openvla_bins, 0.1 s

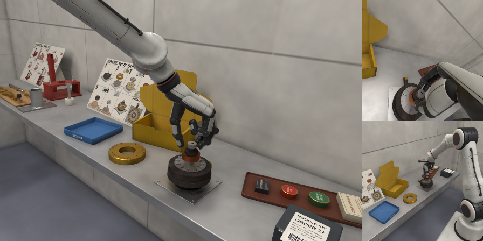R 29 63 783, -7 93 37, 98 -2 22, 36, tips 21 38 177, 34 95 178, 9 95 178, -14 57 93, -30 55 84. Camera 1285, 7 -93 -36

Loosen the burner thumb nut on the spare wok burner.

127 128 129 128 139 133 68 128 128 128 128 128 128 128 128 128 128 128 128 128 128 128
